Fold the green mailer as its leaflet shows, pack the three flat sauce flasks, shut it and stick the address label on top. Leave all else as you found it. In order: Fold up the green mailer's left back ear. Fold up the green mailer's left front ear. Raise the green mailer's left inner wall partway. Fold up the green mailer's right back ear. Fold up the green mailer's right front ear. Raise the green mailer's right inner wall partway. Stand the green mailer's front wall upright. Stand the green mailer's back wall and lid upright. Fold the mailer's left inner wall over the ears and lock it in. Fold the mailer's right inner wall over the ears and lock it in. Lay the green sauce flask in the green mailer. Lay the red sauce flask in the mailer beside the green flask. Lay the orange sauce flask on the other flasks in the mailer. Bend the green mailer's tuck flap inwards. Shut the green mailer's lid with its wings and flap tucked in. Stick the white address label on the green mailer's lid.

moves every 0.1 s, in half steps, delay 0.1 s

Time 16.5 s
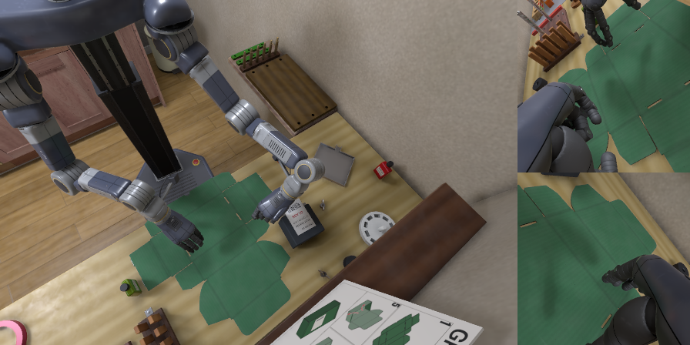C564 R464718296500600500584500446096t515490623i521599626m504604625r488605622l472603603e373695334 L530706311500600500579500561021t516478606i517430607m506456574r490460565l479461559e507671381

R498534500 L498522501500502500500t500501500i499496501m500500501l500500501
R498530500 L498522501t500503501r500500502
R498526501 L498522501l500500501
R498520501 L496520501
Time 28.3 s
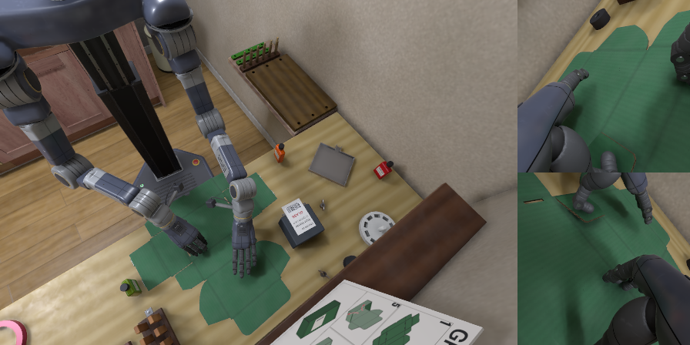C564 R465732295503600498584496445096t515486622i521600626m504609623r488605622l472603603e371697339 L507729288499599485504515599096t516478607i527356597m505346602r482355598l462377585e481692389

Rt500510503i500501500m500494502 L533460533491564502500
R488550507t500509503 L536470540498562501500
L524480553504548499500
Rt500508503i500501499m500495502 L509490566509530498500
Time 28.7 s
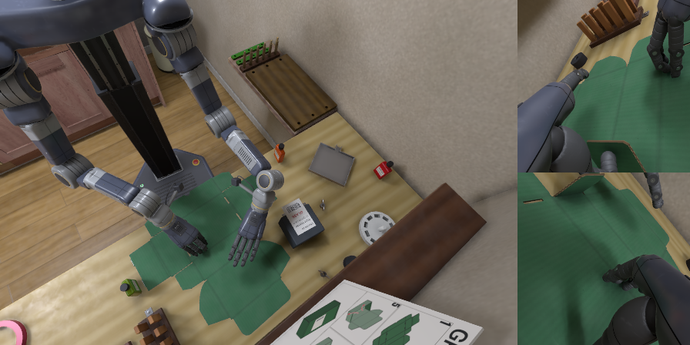C564 R466732295503600498584496445096t515485621i521601626m504608623r488605622l472603603e371697339 L514720296491598482546520586096t516479607i527356597m505346602r482355598l462377585e491687387

Rt500507503 L489500580509510496500
L476504591509496496500
Ri501503499 L468506597511488497500
L468506595511486497500
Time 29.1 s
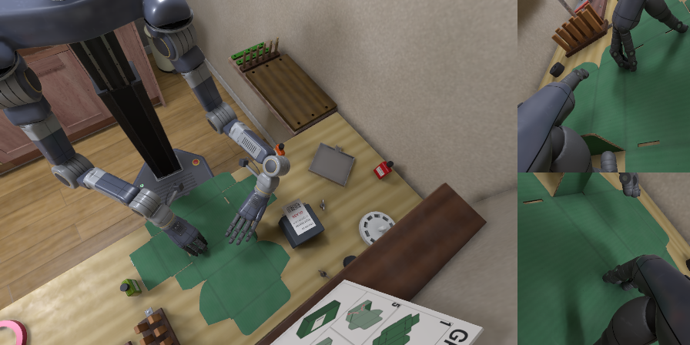C564 R466732295503600498584496445096t514484621i520600626m504608623r488605622l472603603e371697339 L511720315494599488552513584096t516479607i527356597m505346602r482355598l462377585e483694399

Rt501509503i501502499 L467506595511486497500
Rt501513504i500499500m500494502 L467506595511486497500
Rt501518505i500497501m500492503 L468506595511486497500
Rt501520505i500496501 L469508591511486497500
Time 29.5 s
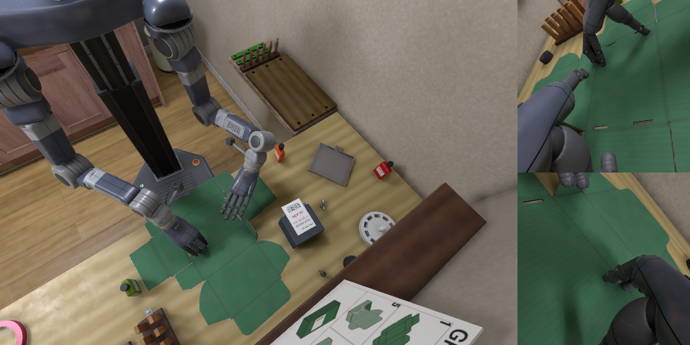C564 R466732295503600498584497445096t514484622i521600626m504608623r488605622l472603603e372696339 L504721337498600494543506590096t516479607i527356597m505346602r482355598l462377585e467700411

L475522578509488496500
Rt501520505m500491502 L481538559507492498500
L490550533506496499500
L498552508
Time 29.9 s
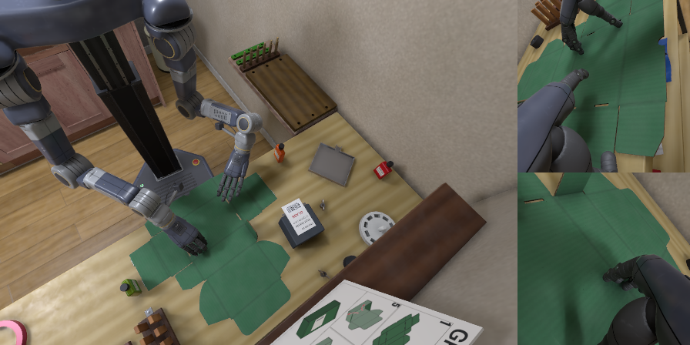C564 R465732295502600498584497445096t514486622i521601626m504609624r488605622l472603603e372696339 L499726353500600499536501593096t516479607i527356597m505346602r482355598l462377585e453701417

Rt501518504 L501534496
Rt501517504i500495501 L501514496
Rt501516504i500496501m500491502
hold
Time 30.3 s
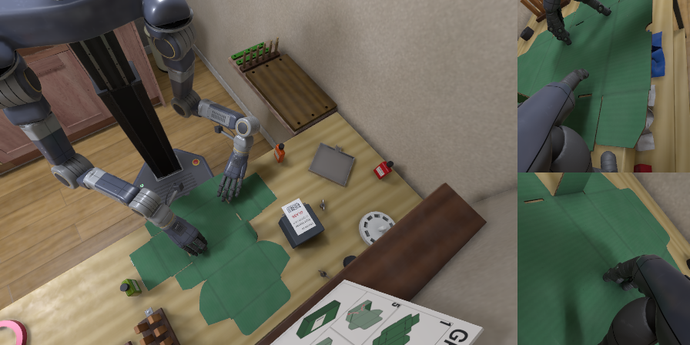C564 R465732295502600498584497445096t514486622i521601626m504609623r488605622l472603603e372696339 L499732353500600500536500593096t516479607i527356597m505346602r482355598l462377585e452701418

Rt501515504i500497501m500492502
hold
Rt501514504 L501502494
L504504491
Rt501515504 L504504491
hold
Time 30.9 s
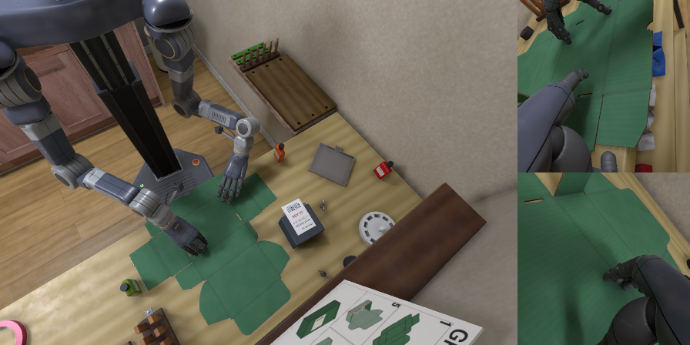C564 R465732295502600498584497445096t514486622i520601626m504609623r488605622l472603603e372696339 L499732353500600500536500593096t516479607i527356597m505346602r482355598l462377585e453701417

hold
hold
L501508496
Rt501516504 L499518496
L495524495
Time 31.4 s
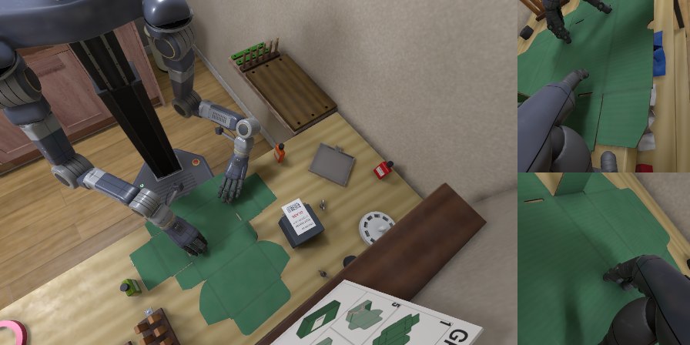C564 R465732295502600498584497445096t514486622i520601626m504609623r488605622l472603603e372696339 L499734352500600500536500593096t516479607i527356597m505346602r482355598l462377585e452701418

L494524492
L491516487
L487506486
L489506487
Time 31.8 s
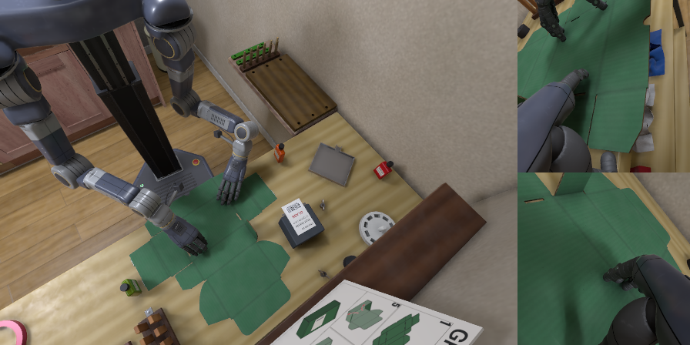C564 R465732295502600498584497445096t514486622i520602626m504609623r488605622l472603603e372696338 L497736351501600500536500593096t515480607i527356597m505346602r482355598l462377585e451701418

L490506489
L492504492500500502500
L494500492
L496494493
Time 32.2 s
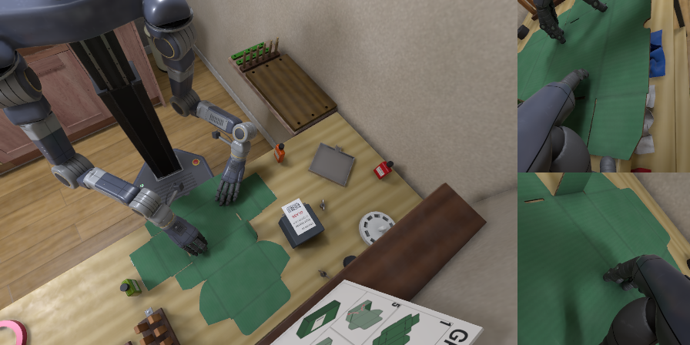C564 R465732295502600498584497445096t514486622i520602626m503609623r488605622l472603603e372696338 L496736350501600500536500593096t514483607i527356597m505346602r482355598l462377585e451701418

L494488492
L494480492
L490472491
L485466486
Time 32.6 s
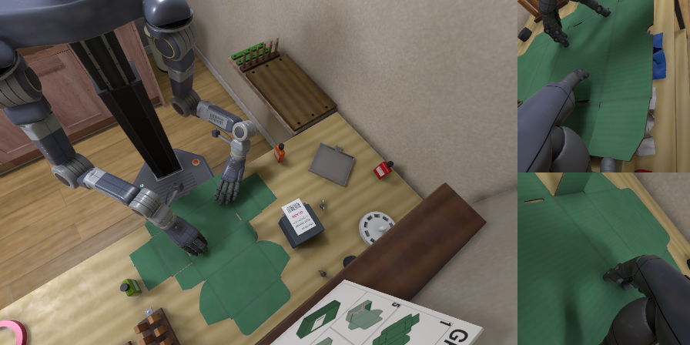C564 R465732295502600498584497445096t514486622i520601626m503609623r488605622l472603603e372696339 L496732350500600500536500593096t513483607i527356597m505346602r482355598l462377585e451701418

L481464483
L480468481
L480476481
L485486486
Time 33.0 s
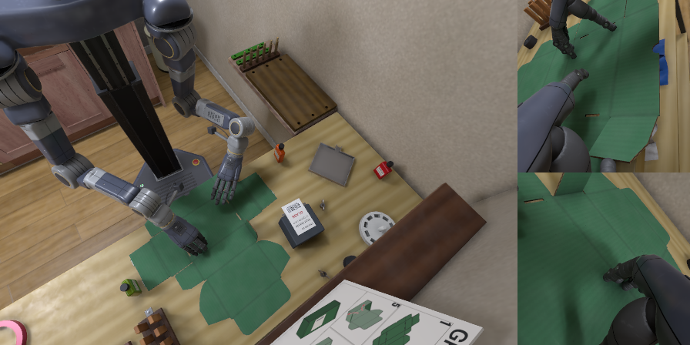C564 R465732295502600498584497445096t514486622i520601626m503609623r488605622l472603603e372696339 L493725348501600500536500593096t513484607i527356597m505346602r482355598l462377585e453701418

hold
hold
hold
L500496498
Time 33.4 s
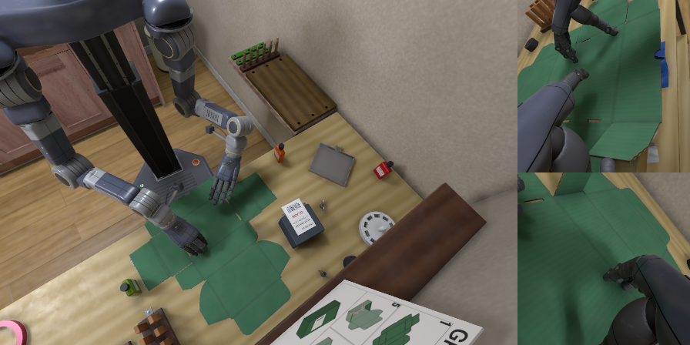C564 R465732295502600498584497445096t514486622i520601626m503609623r488605622l472603603e372696339 L492724347501600500536500593096t514484607i527356597m505346602r482355598l462377585e453701418

L510492502
L527510509496500501500
L538532513491500504500
L532554514491500504500
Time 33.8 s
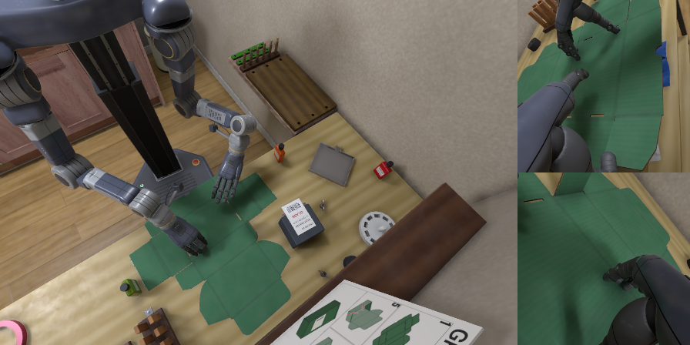C564 R465732295502600498584497446096t514486622i520601626m504609623r488605622l472603603e372696338 L497726350499600496536504593096t516479607i527356597m505346602r482355598l462377585e454701417

L519562507493500502500
L498546493496500501500
L478520480496498501500
L471488474495500503500
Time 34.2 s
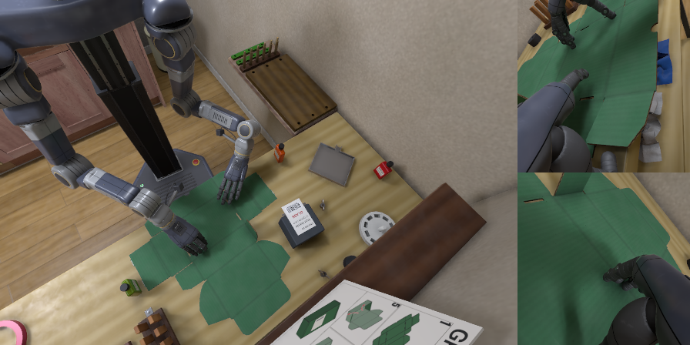C564 R465732295502600498584497446096t514486622i520601626m504609623r488605622l472603603e372696339 L497735349497600492536509593096t516479607i527356597m505346602r482355598l462377585e450700418

L471462474493498502500
L468452470491492504500
L461454464488484505500
L457466459487474503500
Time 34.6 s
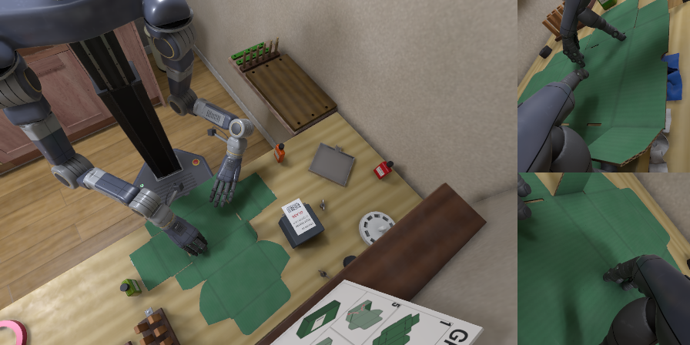C564 R465732295502600498584497446096t514485622i520601626m504609623r488605622l472603603e372696339 L489726343495599485529516594096t516479607i527356597m505346602r482355598l462377585e447700420

L451482455487468503500
L450504453498466501500e452486529
L454524454508464500500e470490523
L462542460513464499500e486494517
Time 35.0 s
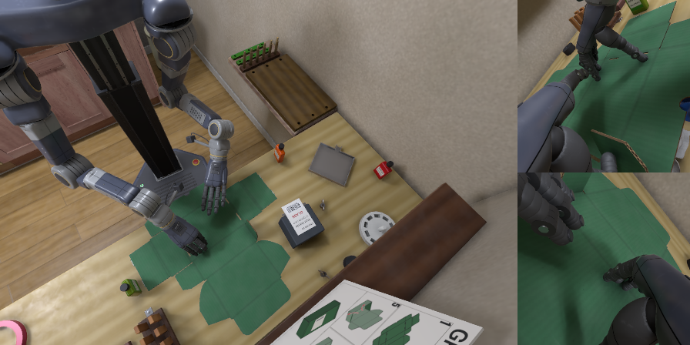C564 R465732295502600498584497446096t514486622i520601626m504609623r488605622l472603603e372696338 L479725334499598482504518598096t516479607i527356597m505346602r482355598l462377585e438698427

L471552468515470499500e498498510
L482546479510480500500
L493534488506490499500
L498520493
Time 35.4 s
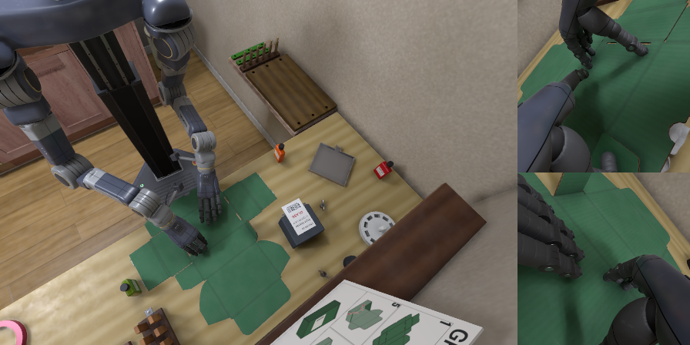C564 R465732295502600498584497446096t514486622i520602626m504609623r488605622l472603603e372696338 L475733330502599489488511599096t515479606i527356597m505346602r482355598l462377585e438697428

hold
hold
R491552504t501517504i500495501 L506492501496508501500
L514468510489518502500
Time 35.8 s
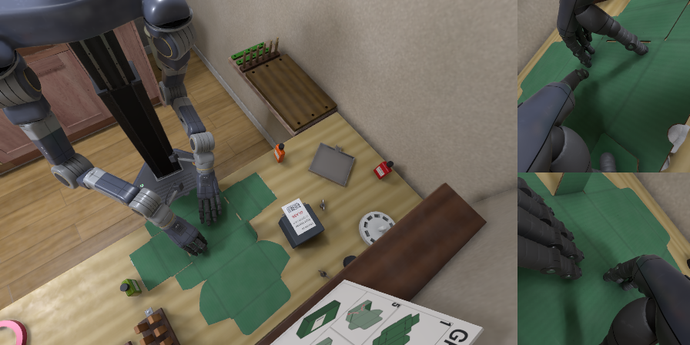C564 R465732295502600498584497445096t514486622i520601626m504609623r488605622l472603603e372696338 L475732330501599489490511599096t516479606i527356597m505346602r482355598l462377585e438697428

R490552506 L533448525485530501500
Rt501516504i500496501 L548442539485538501500
Rt501515504i500497501 L565456545494532501500
Rt501514504 L577476548504518499500
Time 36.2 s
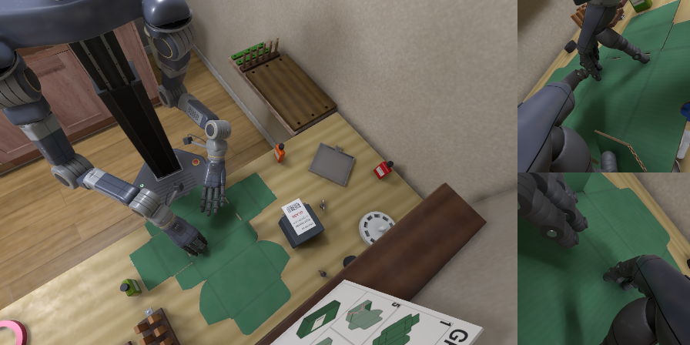C564 R465732295502600498584497445096t514485622i520602625m504609623r488605622l472603603e372696338 L484721338498598480513520597096t516479607i527356597m505346602r482355598l462377585e441699424

Rt501513504i501498501 L588494546514496501500
Rm500493503 L594502544518476502500
L595506542518468500500
L593510541519466498500
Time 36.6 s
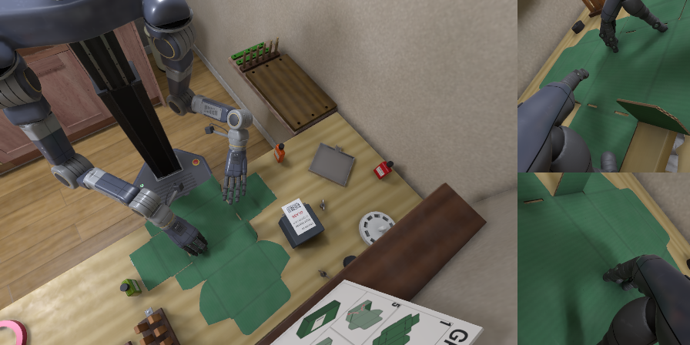C564 R465732295503600498584497445096t514485622i521601626m504609623r488605622l472603603e372696339 L503721349499600490501510600096t516479607i527356597m505346602r482355598l462377585e449700418

L580524534517472498500
L564538526515478499500
L536550513508488500500
L512552501
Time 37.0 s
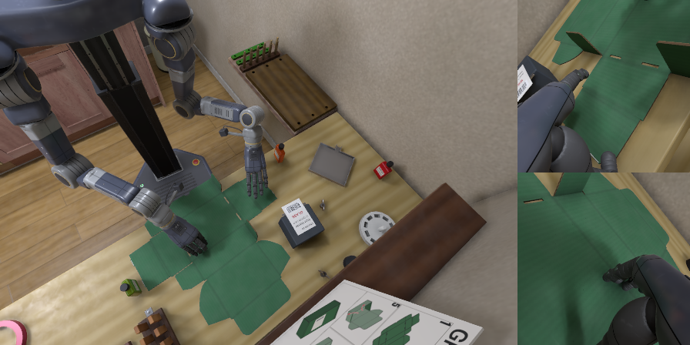C564 R465732295503600498584497445096t514485622i521601626m504609624r488605622l472603603e372696339 L517728356500600500485500599096t516479607i527356597m505346602r482355598l462377585e454701416

L501534496
hold
hold
hold
L501508494
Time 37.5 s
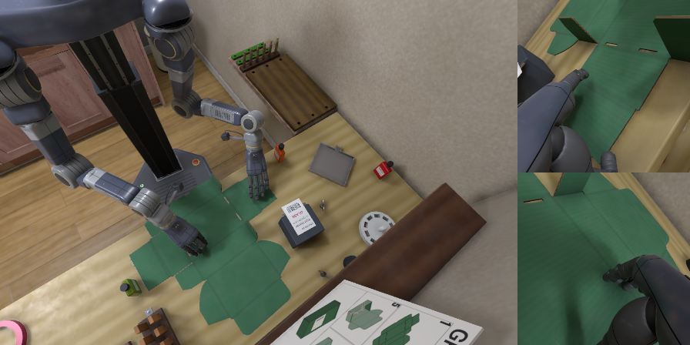C564 R465732295503600498584497445096t514485622i521601626m504609624r488605622l472603603e372696339 L517732356500600500485500599096t516479607i527356597m505346602r482355598l462377585e452701417

L501516494
L502524492
L504526491
L507518487
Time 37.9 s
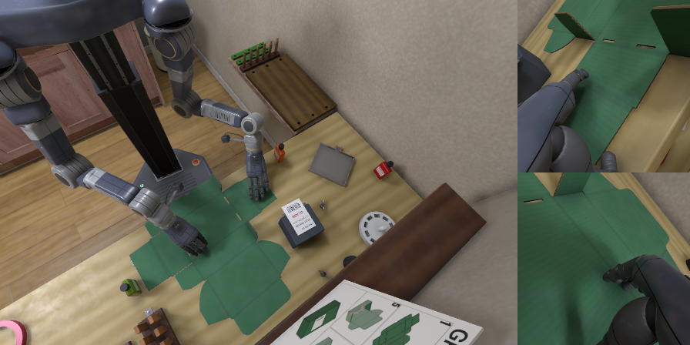C564 R465732295503600498584497445096t514485622i521601626m504609624r488605622l472603603e372696339 L517736355500600500485500599096t516479607i527356597m505346602r482355598l462377585e452701417

L510508486
L510508484
Rt501514504i500497501m500492502 L513508482
L512508484
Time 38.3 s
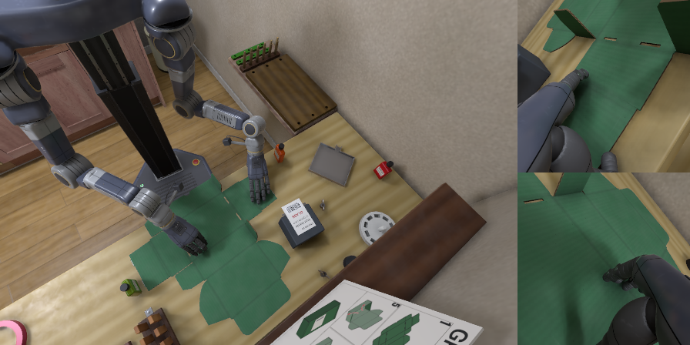C564 R465732295503600498584497445096t514486622i521601626m504609624r488605622l472603603e372696339 L519736353500600500485500599096t517481607i527356597m505346602r482355598l462377585e455701416

L509508488500498500500
Rt501514504 L507506489
Rt501515504 L506504491
L506498493
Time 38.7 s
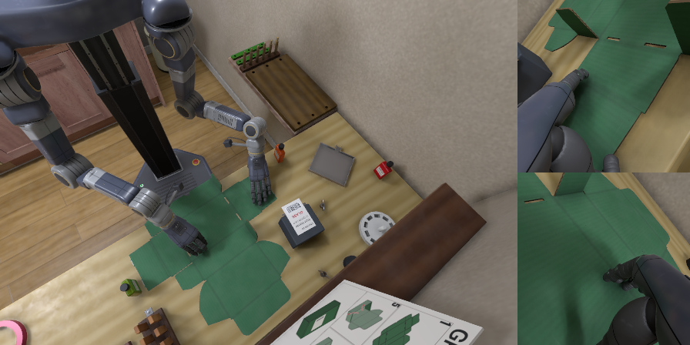C564 R465732295502600498584497445096t514486622i520601626m503609623r488605622l472603603e372696338 L520736352500600500484500599096t518483607i527356597m505346602r482355598l462377585e455701416

L504492493
Rt501517504i500496501m501491502 L504484493
Rt501519505i500495502 L501476494
Rt501520505 L498466491
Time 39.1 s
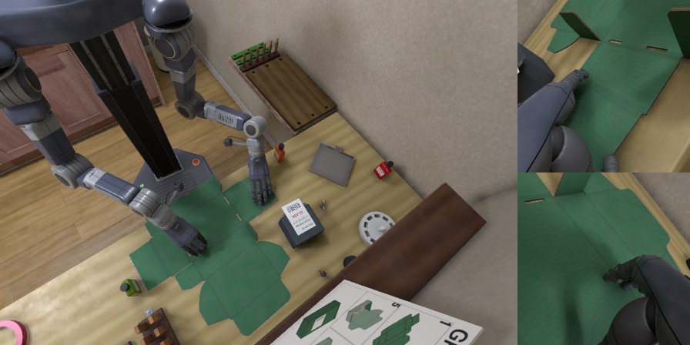C564 R465732295502600498584497445096t514486622i520601626m503609623r488605622l472603603e372696338 L520733352500600500484500599096t517482607i527356597m505346602r482355598l462377585e456701416

L497460489
Rt501519504 L493454486
Rt501516504i501497501 L490450483
Rt501514504i501498501m501492503 L484448480
